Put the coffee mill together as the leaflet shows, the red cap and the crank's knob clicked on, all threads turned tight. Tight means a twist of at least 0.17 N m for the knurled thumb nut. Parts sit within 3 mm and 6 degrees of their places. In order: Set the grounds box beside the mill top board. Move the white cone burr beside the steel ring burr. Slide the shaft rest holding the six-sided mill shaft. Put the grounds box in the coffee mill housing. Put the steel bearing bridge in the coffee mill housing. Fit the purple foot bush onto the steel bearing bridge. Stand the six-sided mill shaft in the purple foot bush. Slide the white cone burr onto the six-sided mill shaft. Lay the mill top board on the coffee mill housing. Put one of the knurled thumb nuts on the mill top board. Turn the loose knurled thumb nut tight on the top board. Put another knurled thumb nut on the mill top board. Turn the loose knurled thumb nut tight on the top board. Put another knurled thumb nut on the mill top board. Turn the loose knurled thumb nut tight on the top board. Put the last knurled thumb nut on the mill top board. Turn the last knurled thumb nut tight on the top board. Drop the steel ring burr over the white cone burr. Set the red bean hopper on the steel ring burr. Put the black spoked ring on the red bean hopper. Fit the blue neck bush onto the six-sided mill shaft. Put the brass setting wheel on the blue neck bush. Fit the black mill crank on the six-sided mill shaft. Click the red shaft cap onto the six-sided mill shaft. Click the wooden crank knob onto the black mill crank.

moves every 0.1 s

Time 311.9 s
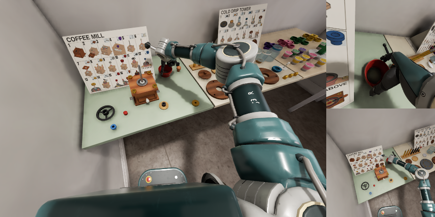C557 R503621408490599504544500590096t515488623i524606624m506606626r490541566l478539559e550552322

hold
Rt500507502i500497501m500497500
Rt500510501i500495501m500495500
hold
Rt499500500i500496500m500495500
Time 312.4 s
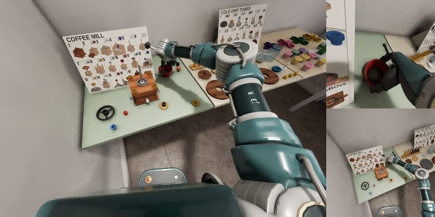C557 R503621408490599504544500590092t515495624i524603625m506602625r490541566l478539559e550552322

Rt500498500i500500501m500495500
hold
Rt500505501i500497501m500501500
Rt500510502i500494501m500499500r500500498l501500499
Rt500515502i500493501m500496500r500500497l501500497
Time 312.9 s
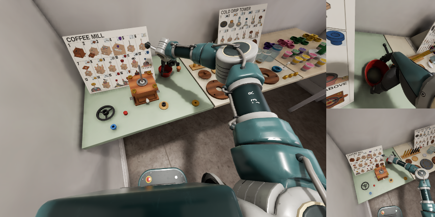C557 R503621408490599504544500590092t515493624i524600626m506600625r490541566l479539559e550552322

Ri499493501m500494500
Rr500500497
Rr500500497l500500498
Rl501500498
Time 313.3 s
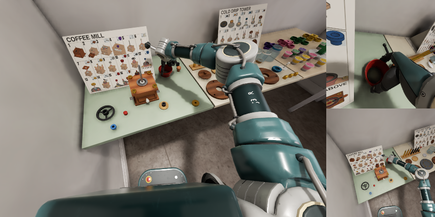C557 R503621408490599504544500590090t515495624i524600625m506600625r490540562l479539556e550552322

Rr500500497l501501498
Rl500501498
R499497498
R498485496500499500500r500501497l500500498
R496471493500498500500
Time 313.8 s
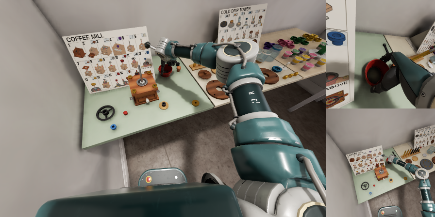C557 R503619407490599504544501590090t515495624i524600625m506600625r490541559l479540553e551551321

R492456487500493500500e510474497
R488450481500489500500r500501498l500501499
R485446476500485500500
R484449472499483500500
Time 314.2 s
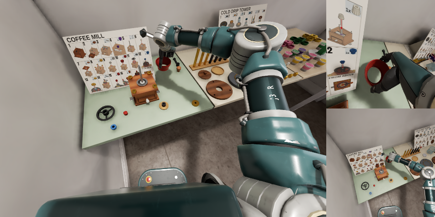C557 R499601401489599503531500595090t515495624i524600625m506600625r490542556l478541551e557540319

R482451470499482500500e515476491
R480453467499481500500e514477490
R478455465500480500500e511479491
R477458463500480500500e510482491
